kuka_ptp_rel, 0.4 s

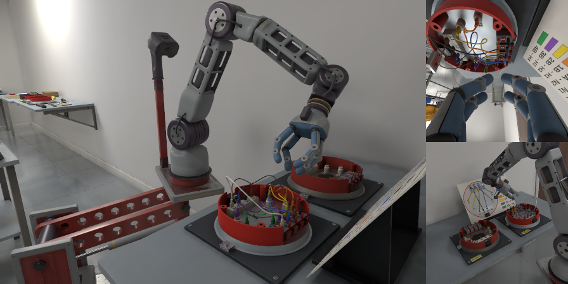R joints 58 21 105 -48 71 31, 426 -510 176, -64 -28 -71, 40 -92 0, 12, tips 18 -13 146, 18 15 147, -18 21 146, -18 -26 147. Torso joints 285. Base. Camera 22 -1037 414, 34 90 -27, 93 -36 -2

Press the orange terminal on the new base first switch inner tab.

PTP_REL {A1 0.05, A2 0.34, A3 -0.37, A4 -0.01, A5 -0.01, A6 -0.06}
GRIP(10.8)
SET_index({index_x 0.0, index_y -2.1, index_z 0.6})
SET_middle({middle_x 0.0, middle_y -9.3, middle_z 0.1})
SET_ring({ring_x 0.0, ring_y 10.1, ring_z 0.1})
